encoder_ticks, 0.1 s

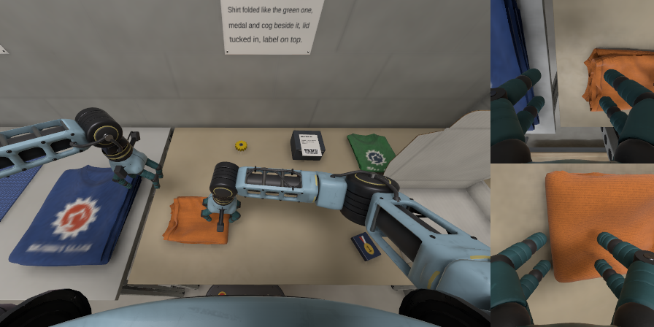R joints 55 9 -88 91 56 -78 -7, 358 82 58, 0 15 -99, 0 99 15, 55, tips 19 -36 131, 19 35 131, -19 36 131, -19 -35 131. L joints 94 71 -110 112 -95 74 -48, 426 312 161, 0 0 -100, 0 -100 0, 69, tips 18 43 131, 19 -42 131, -19 -43 131, -19 42 131. Torso joints 779. Base. Head 0 54. Camera 126 2 669, 58 0 -81, 0 -100 0
2669,2150,1044,3088,2685,1159,1968,55,19,-36,131,19,35,131,-19,36,131,-19,-35,131,3115,2853,801,3326,964,2894,1503,69,18,43,131,19,-42,131,-19,-43,131,-19,42,131,779,0,0,2048,2048,2667

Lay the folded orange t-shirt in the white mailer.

2652,2146,1031,3060,2672,1185,1956,54,19,-36,131,19,34,131,-19,36,131,-19,-34,131,3114,2853,801,3326,964,2894,1502,70,18,43,131,19,-43,131,-19,-43,131,-19,43,131,779,0,0,2048,2048,2667
